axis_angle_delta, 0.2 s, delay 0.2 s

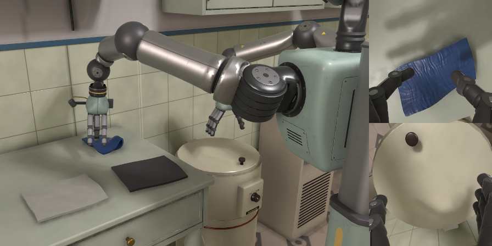R 624 20 850, 0 0 -100, 0 100 0, 126, tips 0 -75 145, 23 74 147, 0 74 147, -23 74 147. L 618 548 905, 7 10 -99, 99 -14 6, 53, tips 0 40 145, 23 -102 130, 0 -31 146, -23 -102 129. Camera -634 701 1393, 87 -34 -34, -37 -93 0

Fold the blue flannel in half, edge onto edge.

right position: 0.0 0.0 0.0
left position: 0.1 0.4 -1.1; rotation: -0.21 0.07 0.98 16.3; gripper: 5.3; thumb: 0.0 -0.3 0.0; index: 0.0 -0.1 0.0; middle: 0.0 -0.3 0.0; ring: 0.0 -0.1 0.0
